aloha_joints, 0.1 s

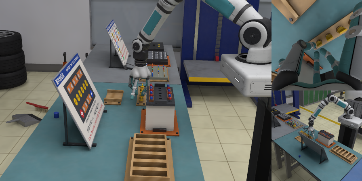R joints 39 52 94 0 34 146, 496 -353 63, 0 0 -100, -100 8 0, 19, tips 0 -17 146, 113 -37 129, 10 14 147, -10 14 146, -111 -36 131. Torso joints 774. Base. Camera 587 1311 684, -4 -94 -34, -100 4 1
[0.681, 0.904, 1.643, -0.006, 0.595, 2.550, 0.12, 0.000, -0.017, 0.146, 0.113, -0.037, 0.129, 0.010, 0.014, 0.147, -0.010, 0.014, 0.146, -0.111, -0.036, 0.131, 0.774, 0.000, 0.000, 0.000]

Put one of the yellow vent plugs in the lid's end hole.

[0.696, 0.940, 1.630, -0.006, 0.572, 2.538, 0.12, 0.000, -0.017, 0.146, 0.113, -0.037, 0.129, 0.011, 0.014, 0.146, -0.011, 0.014, 0.146, -0.114, -0.037, 0.128, 0.774, 0.000, 0.000, 0.000]
